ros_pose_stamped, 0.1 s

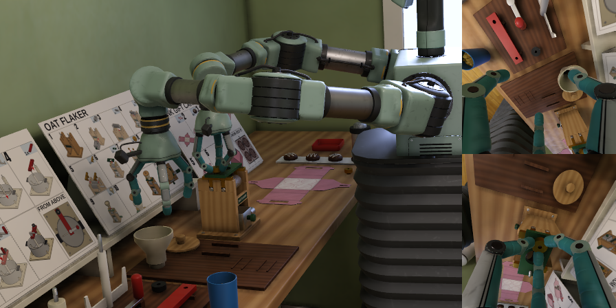R 545 83 182, 0 0 -100, 92 -40 0, 17, tips 0 -16 143, 16 9 144, -14 7 143. L 575 388 199, 0 -1 -100, 100 -8 0, 105, tips 0 61 147, 53 -30 146, -52 -30 146. Base. Camera 17 1798 670, 27 -93 -25, -96 -25 -9
right_pose: {position: {x: 0.5450, y: 0.0826, z: 0.1819}, orientation: {x: 0.836, y: 0.548, z: 0.000, w: 0.001}}
right_gripper: {position: 0.0174}
right_thumb: {thumb_x: 0.0000, thumb_y: -0.0162, thumb_z: 0.1428}
right_index: {index_x: 0.0162, index_y: 0.0086, index_z: 0.1438}
right_middle: {middle_x: -0.0140, middle_y: 0.0068, middle_z: 0.1432}
left_pose: {position: {x: 0.5747, y: 0.3877, z: 0.1986}, orientation: {x: 0.735, y: 0.678, z: -0.002, w: 0.002}}
left_gripper: {position: 0.1051}
left_thumb: {thumb_x: 0.0000, thumb_y: 0.0607, thumb_z: 0.1465}
left_index: {index_x: 0.0525, index_y: -0.0304, index_z: 0.1463}
left_middle: {middle_x: -0.0524, middle_y: -0.0301, middle_z: 0.1462}
base: {forward: 0.0000, left: 0.0000, turn_left: 0.000}

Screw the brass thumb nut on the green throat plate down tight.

right_pose: {position: {x: 0.5450, y: 0.0841, z: 0.1836}, orientation: {x: 0.876, y: 0.482, z: -0.001, w: 0.002}}
right_gripper: {position: 0.0028}
right_thumb: {thumb_x: 0.0010, thumb_y: 0.0008, thumb_z: 0.1328}
right_index: {index_x: -0.0197, index_y: -0.0044, index_z: 0.1158}
right_middle: {middle_x: 0.0141, middle_y: -0.0061, middle_z: 0.1229}
left_pose: {position: {x: 0.5745, y: 0.3881, z: 0.1986}, orientation: {x: 0.736, y: 0.677, z: -0.003, w: 0.002}}
left_gripper: {position: 0.1056}
left_thumb: {thumb_x: 0.0000, thumb_y: 0.0608, thumb_z: 0.1465}
left_index: {index_x: 0.0528, index_y: -0.0306, index_z: 0.1462}
left_middle: {middle_x: -0.0526, middle_y: -0.0303, middle_z: 0.1462}
base: {forward: 0.0000, left: 0.0001, turn_left: 0.000}
